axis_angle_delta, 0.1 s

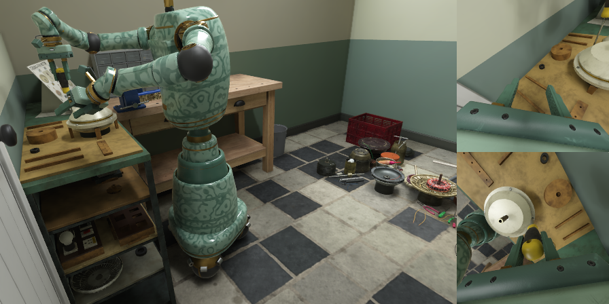R 520 -119 1069, 0 2 -100, 93 -35 0, 32. L 524 192 994, 71 -53 -47, -71 -58 -41, 56. Base. Camera 487 1224 1237, -42 -80 -42, -87 49 -5

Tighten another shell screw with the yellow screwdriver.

right position: 0.0 0.0 -0.4; rotation: -0.24 0.42 -0.88 0.3; gripper: 0.0
left position: 0.0 0.0 0.0; rotation: 0.19 -0.86 0.48 0.1
base: 0.0 0.0 0.0
